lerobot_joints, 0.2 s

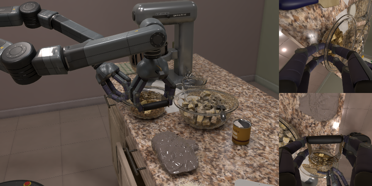R joints 60 69 -39 51 -110 101 -13, 608 -683 1053, 2 5 -100, -98 20 -1, 98, tips 22 -60 176, 22 57 176, -22 58 176, -22 -59 176. L joints 95 -21 -115 49 -86 34 26, 625 -442 986, 41 -52 -75, 46 -59 66, 1, tips 22 12 175, 22 -8 175, -22 -8 175, -22 13 175. Torso joints 692. Camera 75 -1495 1509, 47 79 -40, 85 -52 -4
{"right_j1.pos": 59.8, "right_j2.pos": 69.1, "right_j3.pos": -38.9, "right_j4.pos": 51.1, "right_j5.pos": -109.5, "right_j6.pos": 100.7, "right_j7.pos": -12.7, "right_grip.pos": 64, "right_thumb_x.pos": 22.1, "right_thumb_y.pos": -59.7, "right_thumb_z.pos": 175.9, "right_index_x.pos": 22.1, "right_index_y.pos": 57.0, "right_index_z.pos": 175.8, "right_middle_x.pos": -22.1, "right_middle_y.pos": 57.6, "right_middle_z.pos": 175.8, "right_ring_x.pos": -22.1, "right_ring_y.pos": -59.0, "right_ring_z.pos": 175.7, "left_j1.pos": 94.7, "left_j2.pos": -21.4, "left_j3.pos": -114.6, "left_j4.pos": 49.2, "left_j5.pos": -86.3, "left_j6.pos": 34.4, "left_j7.pos": 25.7, "left_grip.pos": 1, "left_thumb_x.pos": 22.0, "left_thumb_y.pos": 12.1, "left_thumb_z.pos": 174.8, "left_index_x.pos": 22.1, "left_index_y.pos": -8.3, "left_index_z.pos": 175.0, "left_middle_x.pos": -22.1, "left_middle_y.pos": -8.4, "left_middle_z.pos": 175.2, "left_ring_x.pos": -22.1, "left_ring_y.pos": 12.7, "left_ring_z.pos": 175.4, "t1.pos": 691.9}

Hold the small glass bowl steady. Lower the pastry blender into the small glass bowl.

{"right_j1.pos": 61.8, "right_j2.pos": 66.4, "right_j3.pos": -40.4, "right_j4.pos": 54.5, "right_j5.pos": -111.9, "right_j6.pos": 101.8, "right_j7.pos": -15.4, "right_grip.pos": 55, "right_thumb_x.pos": 22.1, "right_thumb_y.pos": -39.8, "right_thumb_z.pos": 174.8, "right_index_x.pos": 22.1, "right_index_y.pos": 26.8, "right_index_z.pos": 172.7, "right_middle_x.pos": -22.1, "right_middle_y.pos": 27.5, "right_middle_z.pos": 172.7, "right_ring_x.pos": -22.1, "right_ring_y.pos": -26.9, "right_ring_z.pos": 172.6, "left_j1.pos": 95.2, "left_j2.pos": -21.0, "left_j3.pos": -114.9, "left_j4.pos": 50.1, "left_j5.pos": -87.0, "left_j6.pos": 33.5, "left_j7.pos": 26.9, "left_grip.pos": 0, "left_thumb_x.pos": 22.1, "left_thumb_y.pos": -3.4, "left_thumb_z.pos": 167.5, "left_index_x.pos": 22.1, "left_index_y.pos": 15.9, "left_index_z.pos": 162.0, "left_middle_x.pos": -22.1, "left_middle_y.pos": 16.8, "left_middle_z.pos": 161.1, "left_ring_x.pos": -22.1, "left_ring_y.pos": -12.7, "left_ring_z.pos": 163.0, "t1.pos": 692.1}
